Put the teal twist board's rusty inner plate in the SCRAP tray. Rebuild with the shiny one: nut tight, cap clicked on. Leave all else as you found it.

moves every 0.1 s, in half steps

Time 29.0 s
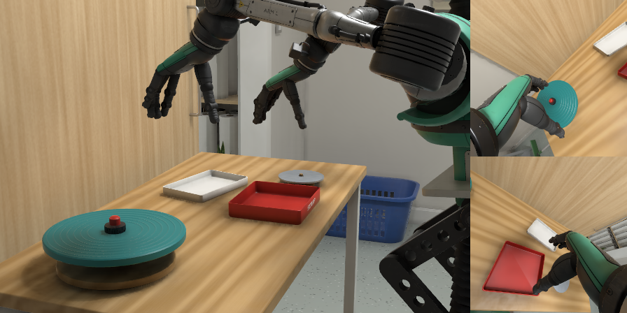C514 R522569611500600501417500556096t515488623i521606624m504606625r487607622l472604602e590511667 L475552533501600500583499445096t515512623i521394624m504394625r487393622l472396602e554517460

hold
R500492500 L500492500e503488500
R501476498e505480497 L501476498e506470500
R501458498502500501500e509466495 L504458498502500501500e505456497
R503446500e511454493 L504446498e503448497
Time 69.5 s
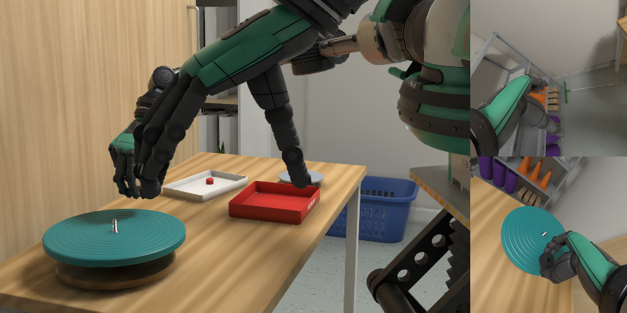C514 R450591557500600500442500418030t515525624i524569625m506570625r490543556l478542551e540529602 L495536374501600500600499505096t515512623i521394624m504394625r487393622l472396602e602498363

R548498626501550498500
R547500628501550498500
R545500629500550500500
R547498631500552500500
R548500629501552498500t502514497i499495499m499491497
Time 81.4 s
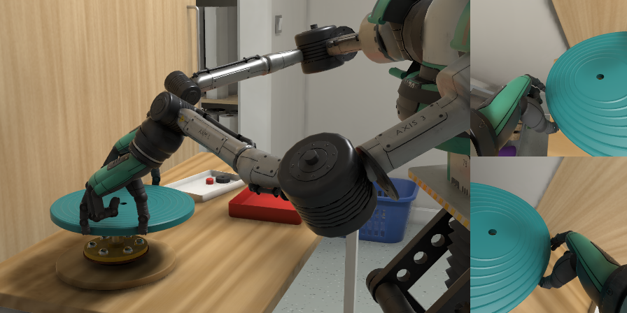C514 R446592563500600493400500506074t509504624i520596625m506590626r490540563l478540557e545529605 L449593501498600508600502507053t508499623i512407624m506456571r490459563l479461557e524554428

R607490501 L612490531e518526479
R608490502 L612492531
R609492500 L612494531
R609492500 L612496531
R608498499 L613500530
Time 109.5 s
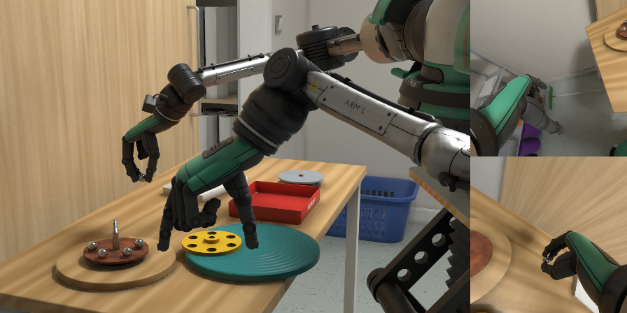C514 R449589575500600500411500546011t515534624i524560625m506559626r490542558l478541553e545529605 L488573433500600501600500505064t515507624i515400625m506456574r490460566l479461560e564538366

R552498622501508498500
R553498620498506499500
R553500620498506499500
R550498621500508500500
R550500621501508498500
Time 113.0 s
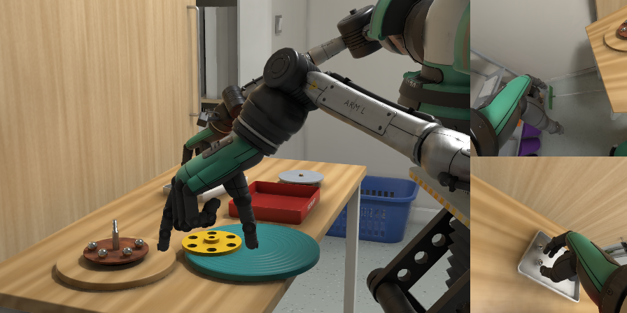C514 R473606635500600501418500558026t515526625i524567625m506567626r490540564l478540558e568521615 L488573433500600500600500505064t515507624i515400625m506456574r490460566l479461560e564538366

R492388469500492500500r500500502
R485406430498492499500
R477442397498492499500
R472474377498492499500
R470494368500492500500
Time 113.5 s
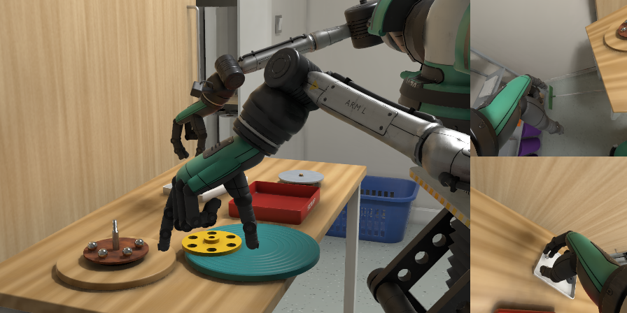C514 R469589613501600500414500552026t515526625i524567626m506567626r490540566l478539559e571517616 L488573433500600500600500505064t515507624i515400625m506456574r490460566l479461560e564538366

R470500365500494500500
R470500368500492500500e447528489
R470500368500492500500
R470498368499492502500
R471502366498492499500
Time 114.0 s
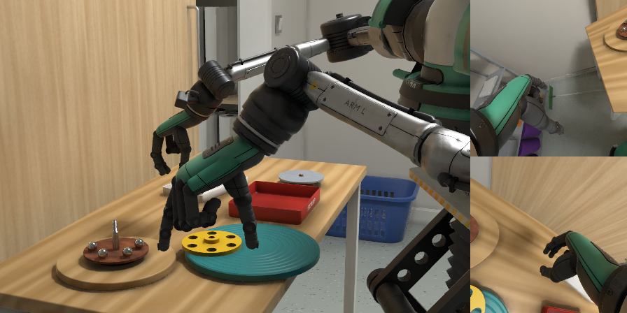C514 R461589579500600500411500546026t515526625i524567625m506567626r490540566l478539559e557524612 L488573433500600500600500505064t515507624i515400625m506456574r490460566l479461560e564538366

R470500368500492500500
R471500366500492500500e418530455
R471500366500494500500
R472498369500494500500
R474516376500492500500
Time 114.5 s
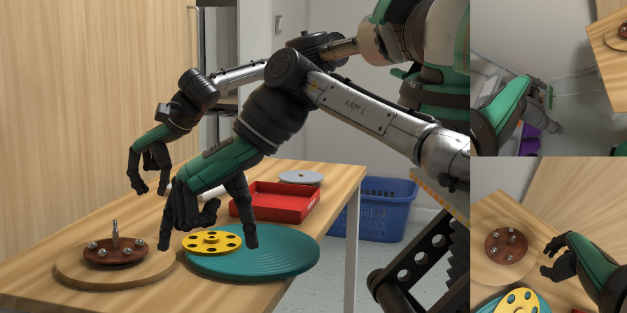C514 R454589545501600500409501541026t515526625i524567625m506567626r490540566l478539559e537533599 L488573433500600500600500505064t515507624i515400625m506456574r490460566l479461560e564538366

R476540386499492502500
R484556416499494502500
R492556457499496502500
R498542490500496500500
R502526501
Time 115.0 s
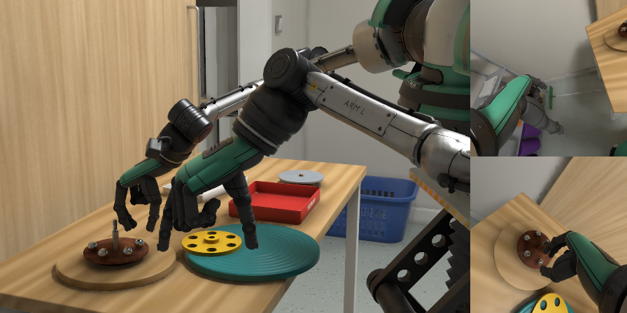C514 R451601531501600500407501536026t515526625i524567626m506567626r490540566l478539559e528541587 L488573433500600500600500505064t515507624i515400625m506456574r490460566l479461560e564538366

R502510501
hold
hold
hold
hold
R500516503e498498499
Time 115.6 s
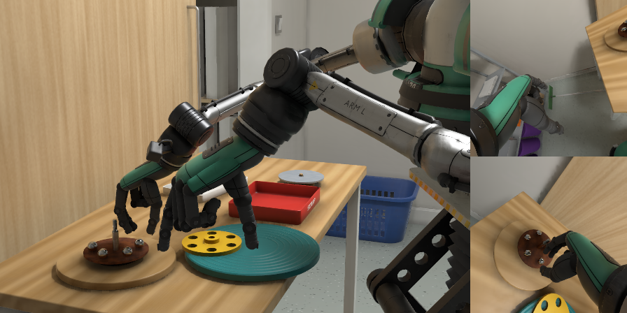C514 R451602531501600500407501536026t515526625i524567625m506567626r490540566l478539559e528541587 L488573433500600500600500505064t515507624i515400625m506456574r490460566l479461560e564538366

R497530503
R497534503
R500528500t500504500i500497500m500496500
R501520498t500506500i500495500m500494500
R498510499i500495500m500494500
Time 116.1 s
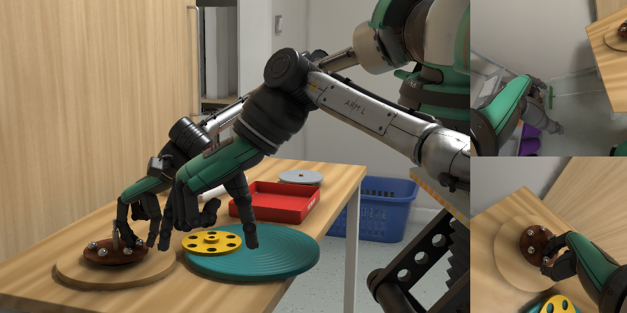C514 R451609531501600500407501536019t515530625i524564626m506564626r490540566l478539559e528543586 L488573433500600500600500505064t515507624i515400625m506456574r490460566l479461560e564538366

R498504499t500505500i500494500m500494500
Rt500505500i500495500m500495500
Rt500502499i500499499m500499499
Rt501506498i499498499m500498498r500500499
Rt501510496i499496498m500496497r500500497l501500498
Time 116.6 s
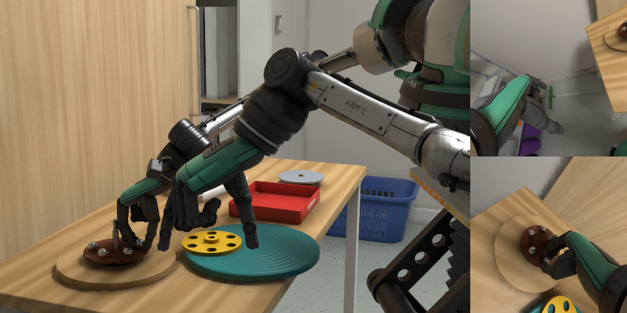C514 R451610531501600500407500536012t515533624i524561625m506559625r490540566l478539559e528543586 L488573433500600500600500505064t515507624i515400625m506456574r490460566l479461560e564538366

Rt501512497i499495499m500495498
R502498501t501510497r500500497l501500497
R502478501500502500500t500508498r500500497
R499450504r500500497l500500498
R499412520500504500500t500507498r500500497l500500498
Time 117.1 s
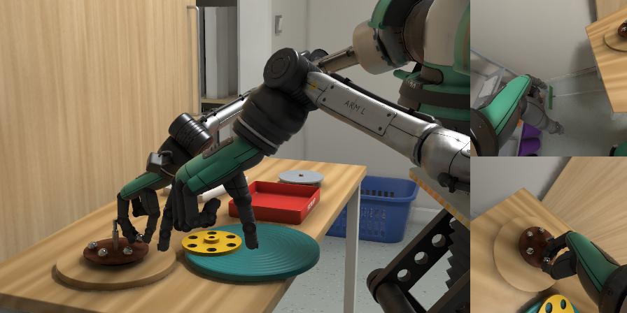C514 R451605531500600500407500537011t515534624i524560626m506559625r490540561l479540555e528542587 L488573433500600500600500505064t515507624i515400625m506456574r490460566l479461560e564538366

R505396544500506500500i499496499m500496499r500500497l500501498e515454538
R511418583500508500500m500497499r500501497l500501498e536454556
R517458616500508500500t501507498l500501498e558460567
R520488637500508497500r500501499
R522496641500506497500
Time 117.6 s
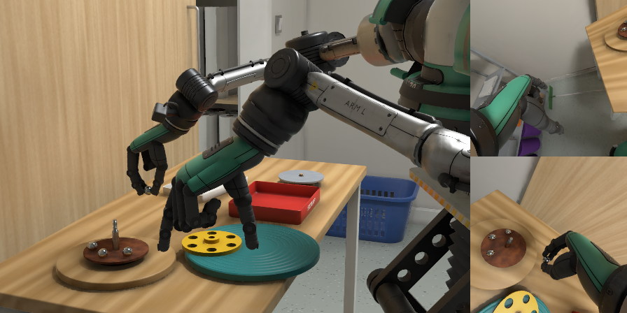C514 R454589553500600500410500543011t515534624i524560626m506559625r490541557l478541552e539532601 L488573433500600501600500505064t515507624i515400625m506456574r490460566l479461560e564538366

R522500641500506500500t500506498r500502500
R521498640500508500500
R522500639500508500500
R519498639500508500500
R521500640500508500500
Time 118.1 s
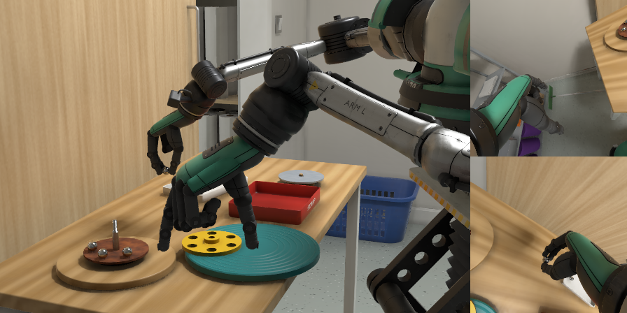C514 R459589589500600500412500548011t515533624i523560626m506559625r490542557l478541552e557524612 L488573433500600501600500505064t515507624i515400625m506456574r490460566l479461560e564538366

R521498640500508500500
R522500639500506500500
R520498637500506500500
R520500637501508498500
R520508635503508500500
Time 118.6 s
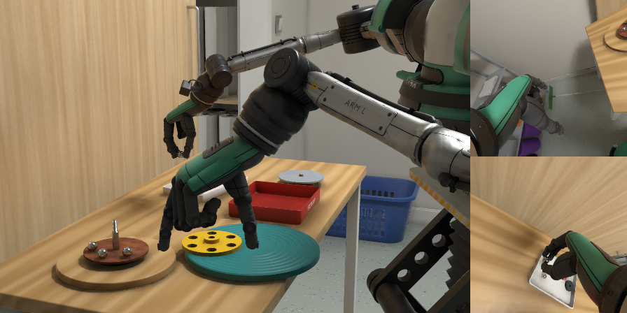C514 R464589624501600500416501554011t515533624i523560626m506559625r490542557l478541552e567519615 L488573433500600500600500505064t515507624i515400625m506456574r490460566l479461560e564538366

R519538618502508501500
R515570594500508500500
R510576553
R503562518502502501500
R500538500502502501500
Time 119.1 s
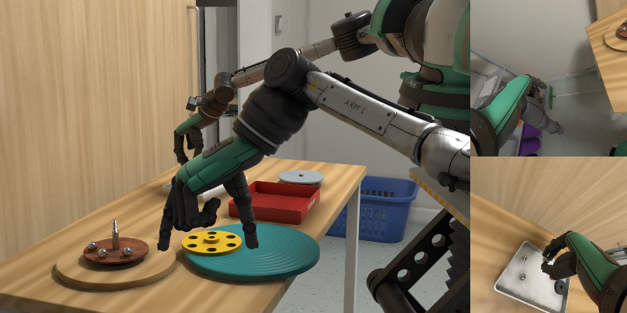C514 R467603645501600500418501558011t515533624i523560626m506559625r490542557l478541552e564523614 L488573433500600500600500505064t515507624i515400625m506456574r490460566l479461560e564538366

R500520497
R501508498
hold
hold
hold
hold
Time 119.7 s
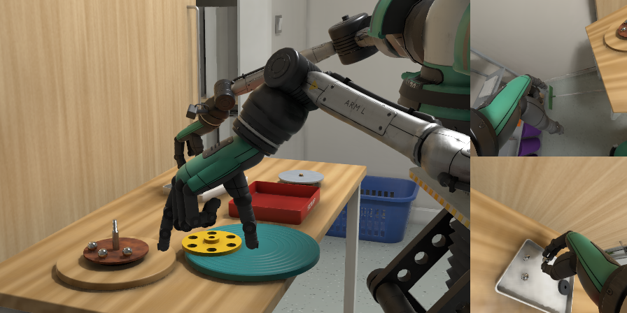C514 R467606644501600500419500558011t515533624i523560626m506559625r490542557l478541552e563525613 L488573433500600500600500505064t515507624i515400625m506456574r490460566l479461560e564538366

hold
hold
R498498499
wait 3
R501520498
R501538498e485510496
R503546500e481514495
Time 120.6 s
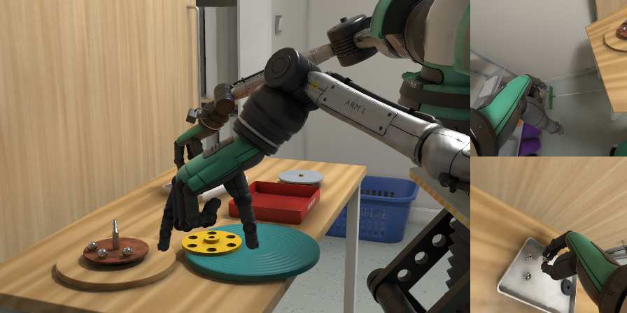C514 R467610644501600500419501558011t515533624i523560626m506559625r490542557l478541552e562526613 L488573433500600500600500505064t515507624i515400625m506456574r490460566l479461560e564538366

R499536502e488508493
R503526500
R500512500t501505499i500497499m500498499
R502506501t500502500i500499500m500499500
R500504500t500499500i500501500m500501500
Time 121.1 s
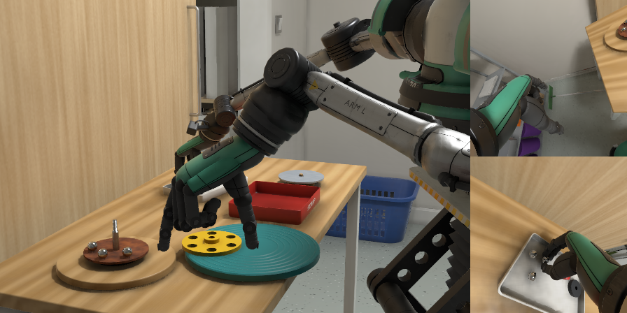C514 R467616644501600500419501558012t515533624i524560626m506559625r490542557l478541552e559528612 L488573433500600500600500505064t515507624i515400625m506456574r490460566l479461560e564538366

Rt500499500i500502500
Rt500498500i500502500m500502500
Rt500498500i500503500m500503500
Rt500495500i500506500m500507500r500499501l500500501
Ri500505500r500500503
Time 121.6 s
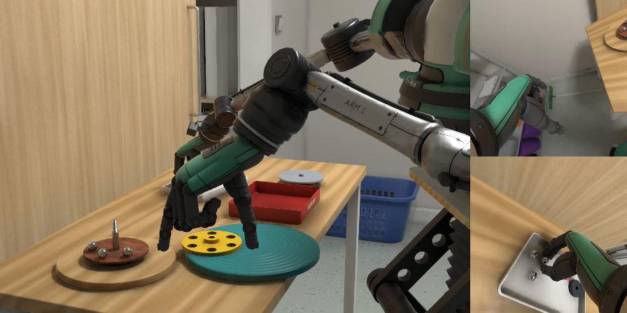C514 R467616644501600500419500558020t515529625i524565626m506564626r490542558l478541552e559528612 L488573433500600500600500505064t515507624i515400625m506456574r490460566l479461560e564538366

Rr500500504l500498505
R500484500r500499504
R500462500r499500503l500500503
R498424499503498500500i500499500r499500502l501500502
R495390493504494498500r500500502
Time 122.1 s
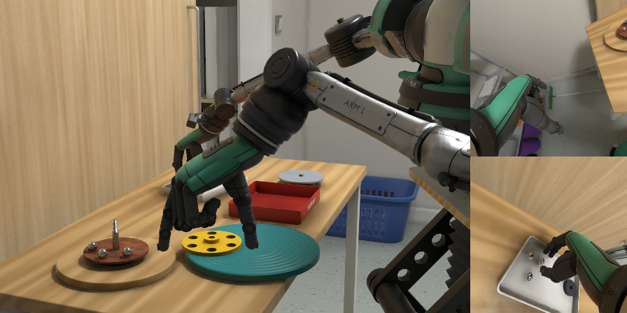C514 R467609644501600501419500558026t515526624i524568626m506567625r490542563l478540557e562525613 L488573433500600500600500505064t515507624i515400625m506456574r490460566l479461560e564538366

R487386468504492498500l500500502
R475408430503494497500l500500502
R465444395503494497500r500499501
R458474376503494497500
R457496367504492495500r500499501
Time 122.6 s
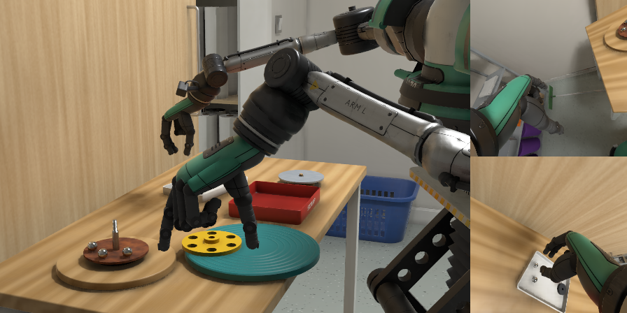C514 R461589625502600504415500553026t515526624i524567626m506567626r490541565l478539560e564521614 L488573433500600500600500505064t515507624i515400625m506456574r490460566l479461560e564538366

R456500366504492498500
R457500367504492498500
R457498367504494498500e432524472
R456498366503494497500e427522465
R456500366503494497500e425524458
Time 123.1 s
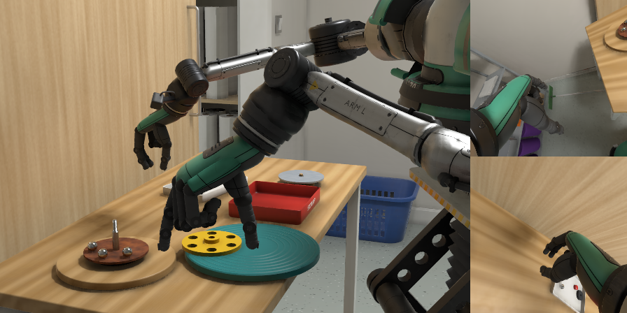C514 R450589592504600508412499548026t515526624i524567626m506567626r490540566l478539560e548527608 L488573433500600500600500505064t515507624i515400625m506456574r490460566l479461560e564538366

R457502367504492498500e425526450
R459500369504492498500e425526443
R459498369504494498500e423522433
R459500369504494498500e421518423
R457500367504492498500e426514414
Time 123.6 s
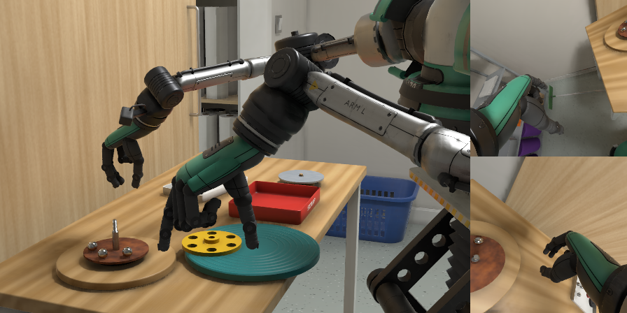C514 R440589558506599512410500543026t515526624i524567626m506567626r490540566l478539560e529533592 L488573433500600500600500505064t515507624i515400625m506456574r490460566l479461560e564538366

R457500367504492498500e431512405
R459514374504494498500e439514399
R464540384504494498500e450520398
R476556417503494500500
R488556458502496501500
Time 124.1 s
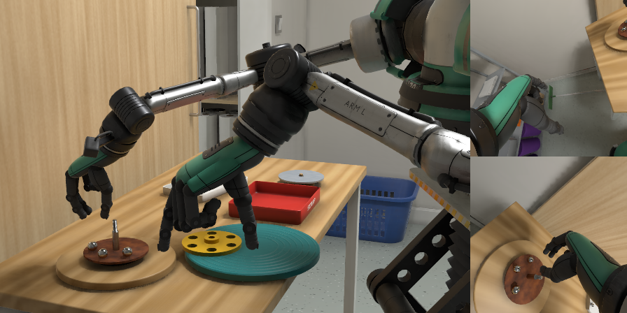C514 R430596528507599516407501537026t515526624i524567626m506567626r490540566l479539560e515537567 L488573433500600500600500505064t515507624i515400625m506456574r490460566l479461560e564538366

R496544492502498501500
R502528501
R500510503
hold
R500500500
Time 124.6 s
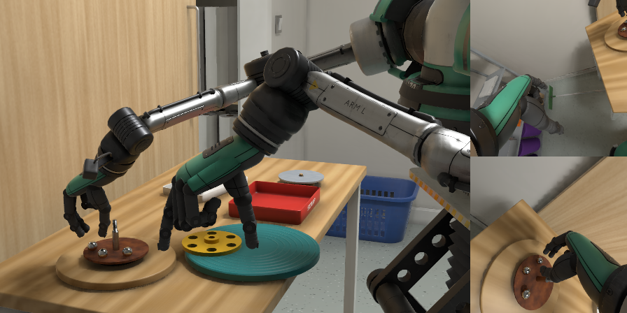C514 R430602527507598516407500537026t515526624i524567626m506567626r490540566l479539560e515540565 L488573433500600500600500505064t515507624i515400625m506456574r490460566l479461560e564538366

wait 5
R502500501
hold
hold
hold
R499514504
